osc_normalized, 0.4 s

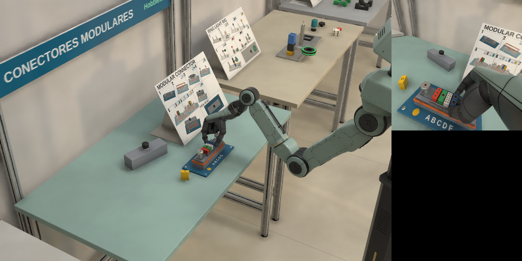R 658 274 74, -16 32 -93, 91 41 -1, 16, tips 20 32 148, 20 80 150, 8 54 76, -14 51 67. Base. Camera -816 1360 1335, 69 -47 -55, -57 -82 -1

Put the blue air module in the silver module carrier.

[-0.002, -0.004, -0.017, 0.000, 0.000, 0.000, 0.70, -0.003, -0.073, 0.017, -0.007, 0.076, 0.018, 0.000, 0.000, 0.000, 0.000, 0.000, 0.000, 0.000, 0.000, 0.000]
